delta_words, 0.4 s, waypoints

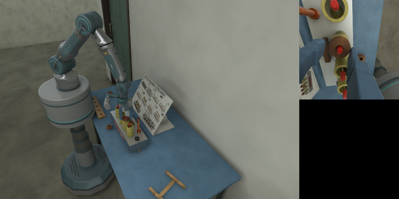R -175 837 924, -11 99 -2, -98 -11 -15, 51. Base. Camera 1009, 1 60 80, 100 -1 0

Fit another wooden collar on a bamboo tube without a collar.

R left 3 up 12 B500500500
